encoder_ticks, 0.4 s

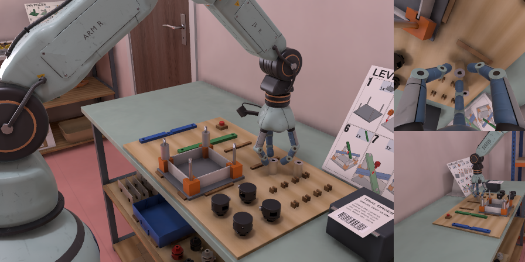R joints 20 39 87 5 45 -7, 507 -190 57, 0 0 -100, 96 -27 0, 36, tips 0 -26 146, 23 13 147, -23 13 147. Torso joints 244. Base. Camera -223 -582 517, 67 60 -42, 66 -75 -3
2273,2497,3042,2102,2557,1967,36,0,-26,146,23,13,147,-23,13,147,244,0,0,2048

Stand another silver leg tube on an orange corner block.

2272,2507,3045,2104,2541,1963,24,0,-18,146,17,10,147,-17,9,147,244,0,0,2048
